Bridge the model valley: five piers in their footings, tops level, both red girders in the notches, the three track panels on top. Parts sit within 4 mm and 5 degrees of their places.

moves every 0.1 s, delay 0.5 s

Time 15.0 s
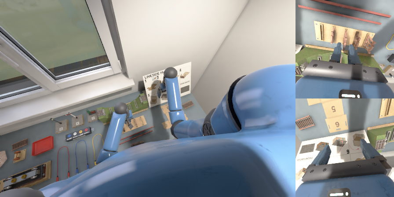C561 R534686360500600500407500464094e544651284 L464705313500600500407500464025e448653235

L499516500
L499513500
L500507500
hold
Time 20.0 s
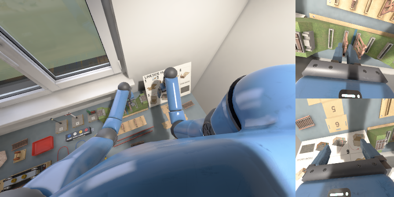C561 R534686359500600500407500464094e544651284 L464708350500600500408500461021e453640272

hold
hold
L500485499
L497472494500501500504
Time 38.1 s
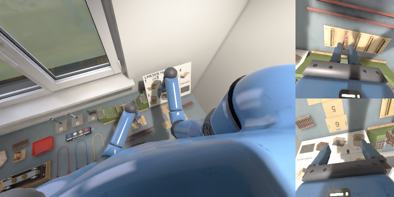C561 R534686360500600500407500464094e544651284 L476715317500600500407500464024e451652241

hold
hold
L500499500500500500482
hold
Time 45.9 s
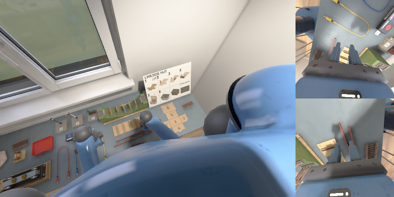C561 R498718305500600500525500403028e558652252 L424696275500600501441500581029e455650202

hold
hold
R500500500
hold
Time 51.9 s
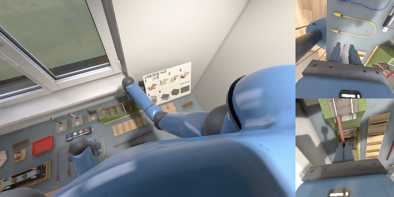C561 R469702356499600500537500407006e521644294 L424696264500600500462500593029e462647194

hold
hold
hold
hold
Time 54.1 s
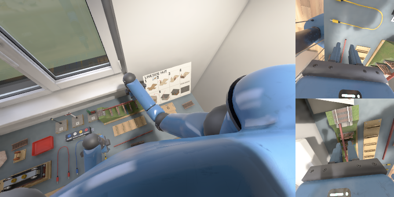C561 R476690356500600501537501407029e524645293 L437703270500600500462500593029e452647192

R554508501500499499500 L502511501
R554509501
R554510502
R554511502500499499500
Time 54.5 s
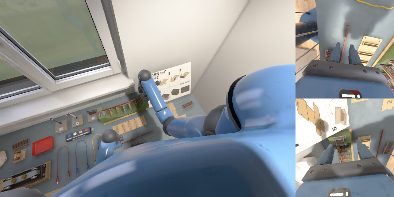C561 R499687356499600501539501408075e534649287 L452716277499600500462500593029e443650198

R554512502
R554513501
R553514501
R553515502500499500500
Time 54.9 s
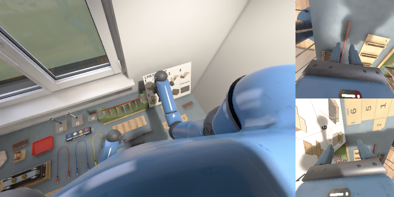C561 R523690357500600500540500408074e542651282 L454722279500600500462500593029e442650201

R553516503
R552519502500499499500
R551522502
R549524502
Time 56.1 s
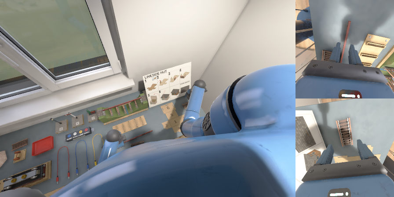C561 R589715358500600499543500410074e557650286 L454721279500600500462500593029e442650201

L503510502500500500492
L506519503
L504520503
R500500500 L501517501500501500500
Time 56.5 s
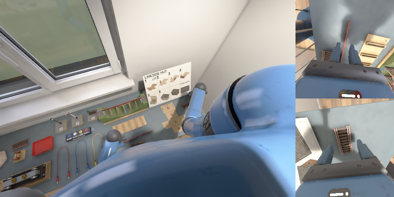C561 R592722359500600500544500410074e558649287 L454721279500600500462500593029e442650200

L500510499
hold
hold
L500499500500500500480
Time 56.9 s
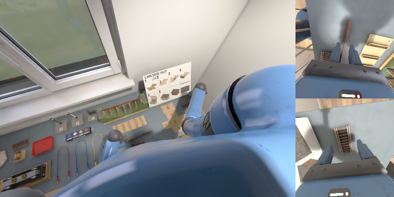C561 R592722359500600500544500410074e558649287 L455726279500600500462500593022e442651202

hold
hold
hold
L500500500
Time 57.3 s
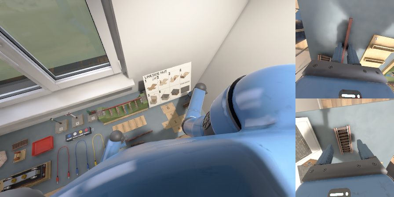C561 R592722359500600500544500410074e558649287 L455730280500600500463500593021e442651203

hold
hold
hold
L500488500
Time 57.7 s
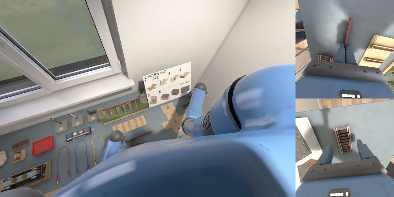C561 R592722359500600500543500410074e558649287 L455730280500600500463500593007e442651203

L500475502
L498463507
L495455514500500499500
L491455524
L488461533
L485469541500500500500
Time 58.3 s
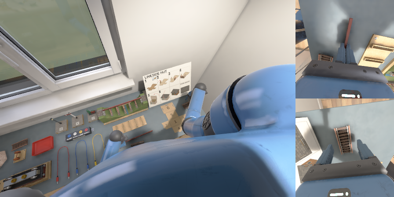C561 R592722359500600500543500410074e558649287 L455728280500600500463500593006e442651203

L484475545500500499500
L483481547
L482486549
L481489549501500500500
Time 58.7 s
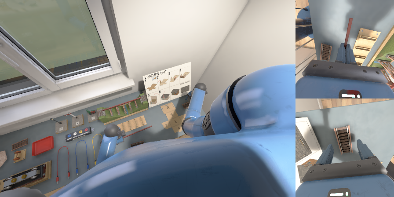C561 R592722359500600500543500410074e558649288 L453710286501600501463500593006e444652206

L481491549
L482496549
L484502546501500499500
L489509531
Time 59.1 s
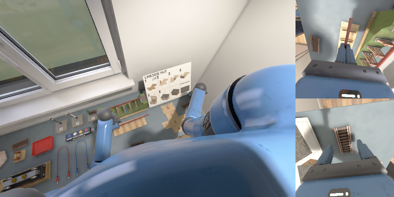C561 R592722359500600500543500410074e558649287 L446699305502600500463501593006e446653226

L494513515
L498509504
L500503500
hold
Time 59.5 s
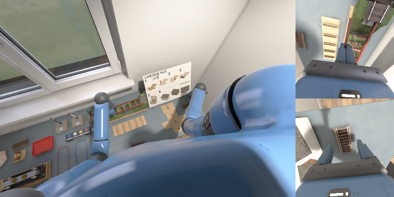C561 R592722359500600500543500410074e558649287 L438696327503600500463501593006e444650248

hold
hold
L499501499
L497502498
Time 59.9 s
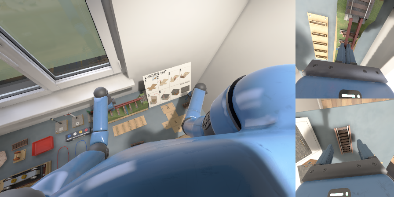C561 R592722358500600500543500410074e558649287 L435700335504600501463500593006e442648255

L495503497
L496504498500500501500
L499504499499500503500
L499505499498500505500
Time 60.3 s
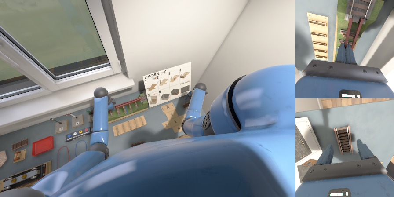C561 R592722359500600500543500410074e558649287 L435700336503600501463500593006e442648256

L500504499498501504500
L500503498499502501500
L500504499
L500505500501500499500
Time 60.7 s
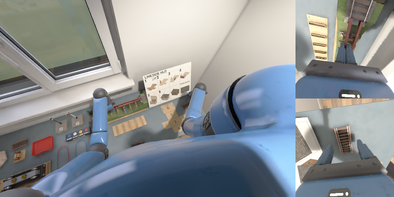C561 R592722359500600500543500410074e558649287 L434701335503600501463500593006e442648255

hold
L500501500
hold
hold
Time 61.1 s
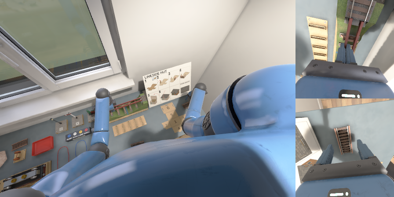C561 R592722359500600500543500410074e558649287 L434703334498600499464500593006e443648255

hold
hold
hold
L500501501
hold
hold
L500501500500500500511
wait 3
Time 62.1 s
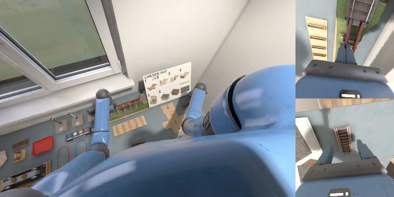C561 R592722359500600500543500410074e558649287 L434704335499600500464500593006e443648255

hold
hold
hold
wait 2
R499510500500500500488 L496489496500500499540
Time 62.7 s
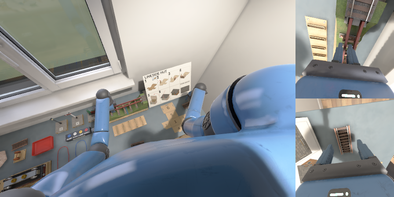C561 R592722359500600500543500410074e558649287 L434705335499600500464500593017e443648255

R499520500 L490480491500500499540
R499520499 L478482481500500500540
R500516499 L467489471500500500540
R500509499500500500469 L462494465500500500540
L461496464500500500528
L460497464
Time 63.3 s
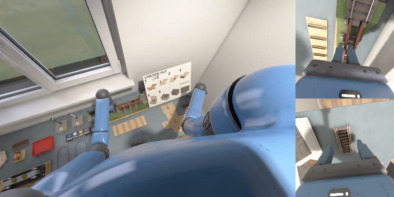C561 R592723359500600500543500410074e558649288 L433703334500600500464500593017e442648255

L461498465
L461499465
L461499465
L460499465
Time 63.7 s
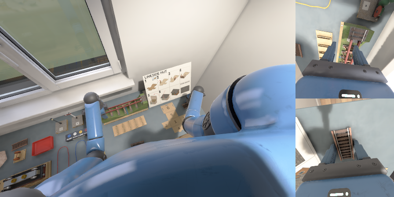C561 R592731358499600500544500410049e559648289 L421697323500600500464500593061e440651246

L460500465
L460500465
L461500465
L461500465
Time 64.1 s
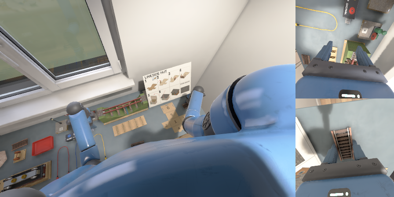C561 R592731358500600500544500410047e559648289 L403696308500600501464500593075e439652237

L460500465
L459500465
L459500465
L460500465
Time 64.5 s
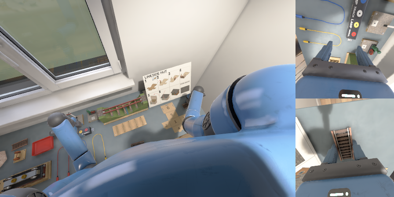C561 R592730359500600500544500410047e559649289 L386696292500600501464500593075e438653233

L460500466
L460500466
L462499467
L471499475
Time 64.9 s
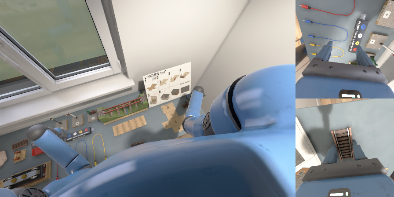C561 R592731358500600500544500410047e559648289 L369696277500600501464500593075e433652232

L481499484
L491500492
hold
hold
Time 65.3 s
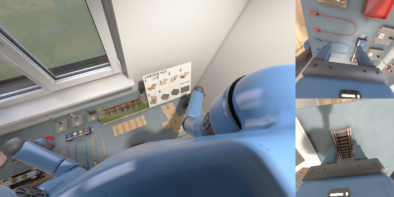C561 R592730358500600500544500410047e559649289 L351696262500600500464500593075e424651232

hold
hold
R499488500
R498475501
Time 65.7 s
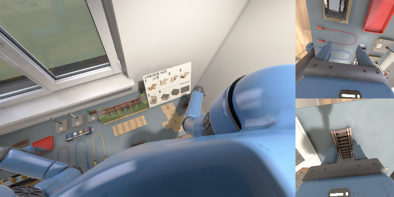C561 R592730359500600500544500410047e559649289 L342696254500600500464500593075e418649232

R492464502
R483457502
R473457504
R465462506
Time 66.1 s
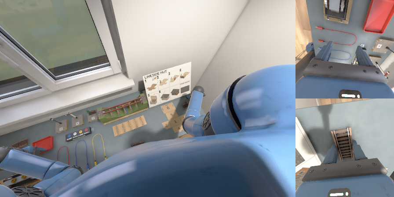C561 R592730358500600500544500410047e559648289 L342696254500600500464500593075e418649232

R459468508
R455474509
R452479509
R451482509
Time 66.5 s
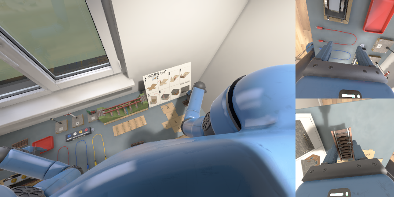C561 R588716359500600500543500410047e557650286 L342696254500600500464500593075e418649232

R450483510
R450484510
R451484509
R454485508
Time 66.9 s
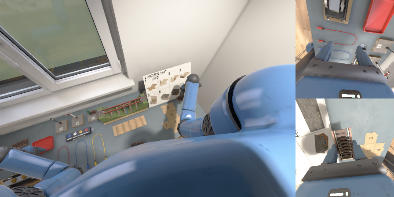C561 R571701363500600500543500410047e552650285 L342696254500600500464500593075e418649232

R464488507
R476492505
R489497502
hold
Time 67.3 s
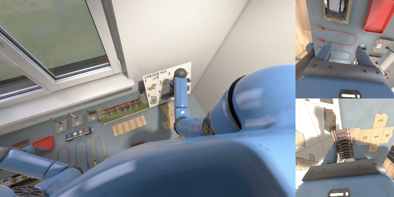C561 R549694367500600500543500410047e547650288 L342696254500600500464500593075e418649232

hold
hold
R500499500
hold
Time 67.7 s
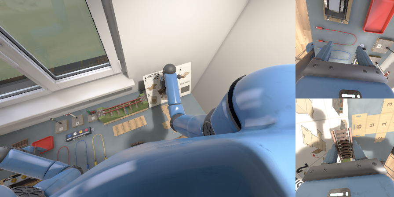C561 R534689370500600500543500410047e543648293 L342696254500600500464500593075e418649232

B499501499
B499506496
B498512492
L499500499 B496519488
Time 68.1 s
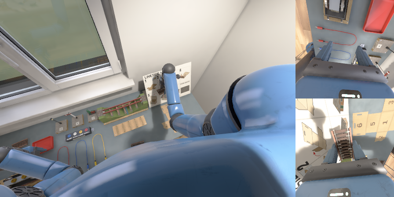C561 R533688370500600500544500410047e543648293 L342696254500600500464500593075e418649232

B495525484
B494532481
B493537478
B492540475
B492544472
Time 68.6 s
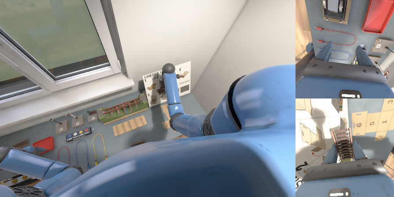C561 R532689370499600500544500410047e542648292 L342696253500600500464500593075e417649231

B492547470
B492550468
B491551467
B491552467
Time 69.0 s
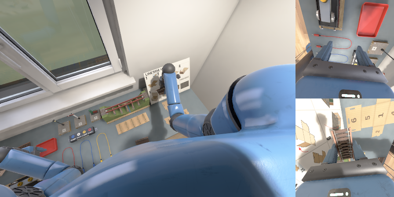C561 R533688370500600500544500410047e542648293 L342696254500600500464500593075e418649232

B491552467
B491551467
B491549468
B492547470
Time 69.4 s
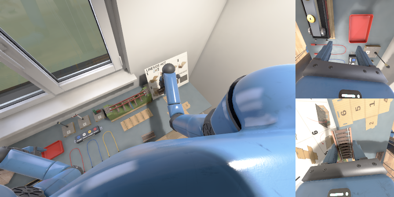C561 R532688370499600500544500410047e542648293 L342696254500600500464500593075e418649232

B492544473
B493540475
B494535478
B494529481
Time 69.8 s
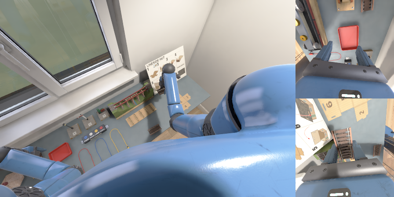C561 R533688370500600500544500410047e543648293 L342696254500600500464500593075e418649232

B495524485
R502501501 B496518488
B498511492
B499505497
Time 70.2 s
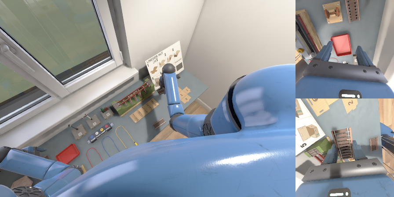C561 R533688370500600500544500410047e543648293 L342696254500600500464500593075e419649232

hold
hold
hold
hold
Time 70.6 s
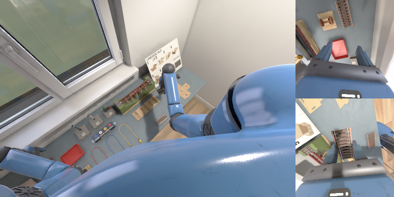C561 R533688370500600500544500410047e543648293 L342696254500600500464500593075e419649232

hold
R490501505500498500500 L493511494500495500500
R480503513500496500500 L486522489500489500500
R470505520500494500500 L480530486500485500500
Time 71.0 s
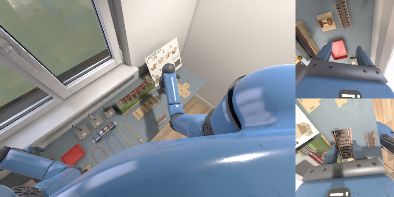C561 R533689370500600500544500410047e543648293 L342696254500600500464500593075e418649232

R463507525500492500500 L476535484500482500500
R460507526500492500500 L475537482500481500500
R459507526501492500500 L476535482500482501500
R460507526501493500500 L481528485500485501500
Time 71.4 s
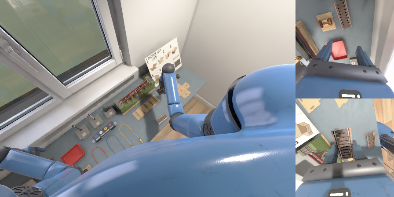C561 R531689371500600500545500410047e542648294 L341698253500600500462500592075e418649232

R461507525501494501500 L487519489500490501500
R463509525501493501500 L494508495500495501500
R466511523500492500500
R476511516500492500500 L500500500
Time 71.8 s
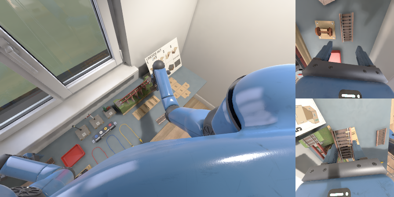C561 R516692381500600499554499416047e536643304 L332713246501600500439500580075e409646231

R487509508501494501500
R496506503501497501500
hold
hold
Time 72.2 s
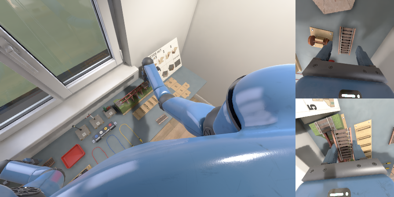C561 R499696392500600500563500422047e527632317 L326722241500600500427500569075e402642230

hold
hold
hold
hold
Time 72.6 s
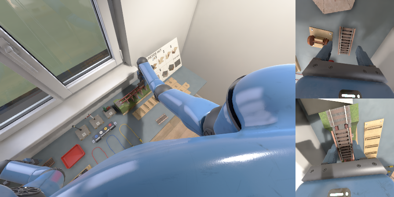C561 R492700397500600500569500428047e522625324 L326722241500600500427500569075e402642230

R501500501
hold
R500499500
hold
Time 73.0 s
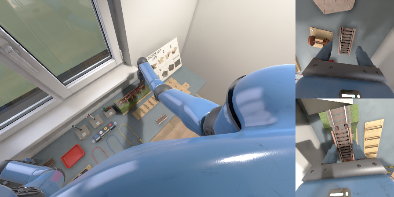C561 R492700397500600500569500428047e522625324 L325722241500600500427500569075e402642230

hold
R501501500
R501503500
R502504500
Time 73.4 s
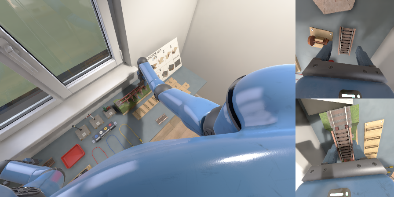C561 R492700397500600500569500428047e522624325 L326722241500600500427500569075e402642230

R502505501
R503505502
R502503502500499500500
R501501501
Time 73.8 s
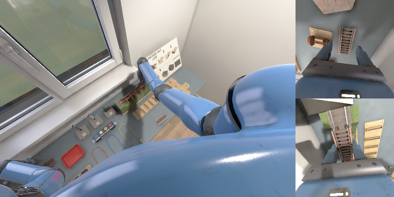C561 R493700397500600500569500428047e522624324 L326722241500600500427500569075e402642230

hold
hold
R501500500500500500511
hold
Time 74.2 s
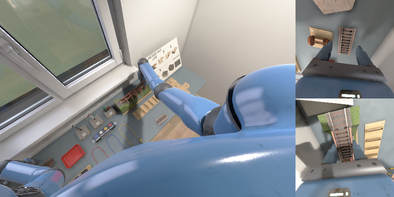C561 R493702398500600500569500428047e522623325 L325722241500600500427500569075e402642230

hold
hold
hold
hold
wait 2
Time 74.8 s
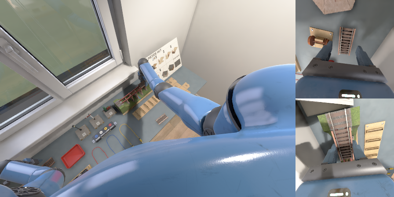C561 R494703398500600500570500428047e522623326 L326722241500600500427500569075e402642230

hold
hold
hold
R499499499
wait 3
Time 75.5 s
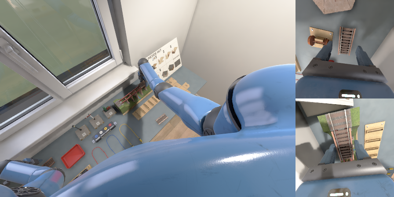C561 R494703398500600500570500428058e522623326 L326722241500600500427500569075e402642230

R503489496500501500516 L499509500500497500488
R507479489 L497519501500494500500
R514483474500501500500 L498520501
R520492461500502500500 L499515500
R524499453 L501509499500500500475
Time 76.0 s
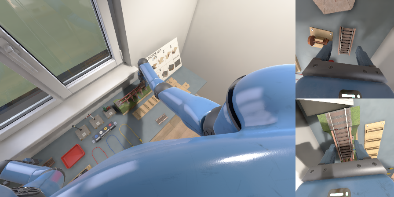C561 R493703398500600500570500428058e522623326 L326722241500600500427500569075e402642230

R526501450
R526503449499501500500
R526505450 L500500500
R526506451499501499500
